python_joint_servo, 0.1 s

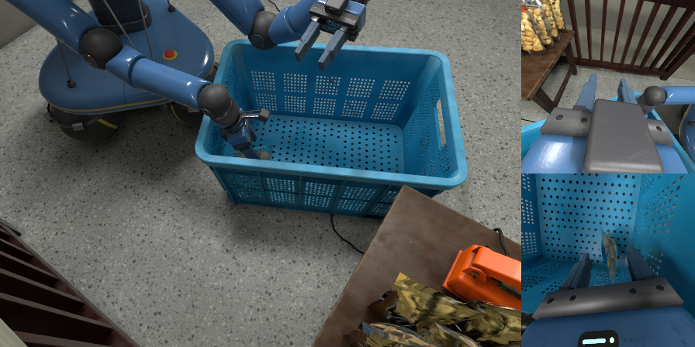R joints -53 49 41 12 -73 144, 453 354 218, 1 35 -94, 100 -5 0, 64. L joints 55 41 98 86 -109 -46, 517 478 576, 68 -67 -30, -71 -70 -5, 41. Torso joints 10. Camera 1017 312 1042, -50 5 -87, 17 98 -4
right.servo_j([-0.926, 0.854, 0.719, 0.208, -1.280, 2.519])
right.gripper.move(0.064)
left.servo_j([0.965, 0.719, 1.714, 1.497, -1.909, -0.805])
left.gripper.move(0.041)
torso.move(0.010)

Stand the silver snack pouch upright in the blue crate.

right.servo_j([-0.921, 0.852, 0.869, 0.203, -1.429, 2.545])
